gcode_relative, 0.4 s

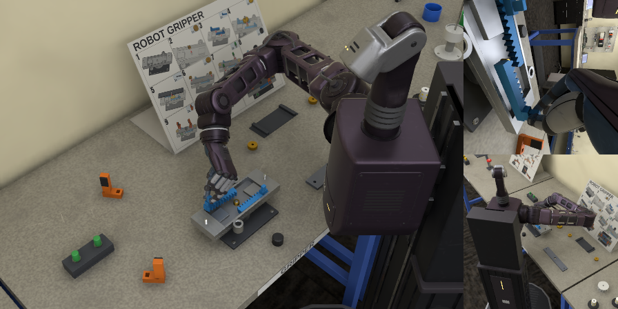R 354 -96 92, 47 48 -74, -71 70 0, 0, tips 14 32 105, 13 48 106, 6 38 52, -9 36 47, -18 35 43. Base. Camera 314 755 1046, -1 -72 -70, -100 1 0

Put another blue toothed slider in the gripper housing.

G91 G1 X-0.3 Y-0.4 Z-4.6 A-0.6 B4.5 C2.6 S0.0
